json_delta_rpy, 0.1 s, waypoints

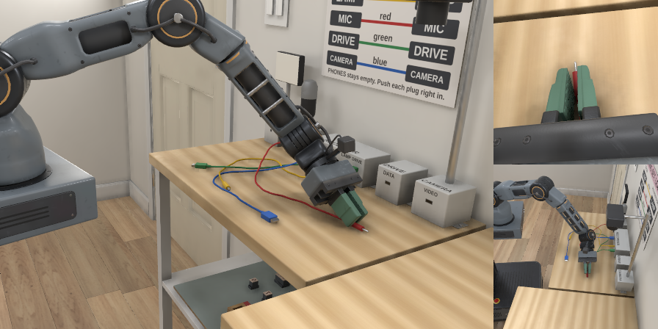R 538 -396 824, -7 -81 -58, -100 8 0, 9. Base. Camera -178 -873 1207, 64 69 -33, 74 -67 3

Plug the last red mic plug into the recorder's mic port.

{"arm": {"position": {"x": 2.5, "y": 6.4, "z": 15.6}, "grip": 0.00}, "base": {"forward": 0.2, "left": 0.0, "turn_left": 0.0}}
